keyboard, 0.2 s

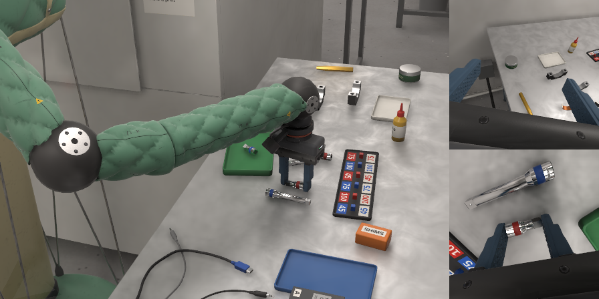R 122 801 1171, 0 100 0, -84 0 54, 45. L 248 495 1877, 67 41 -61, -70 10 -70, 110. Camera 816, -2 52 85, 100 5 0

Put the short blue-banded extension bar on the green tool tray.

R> z14
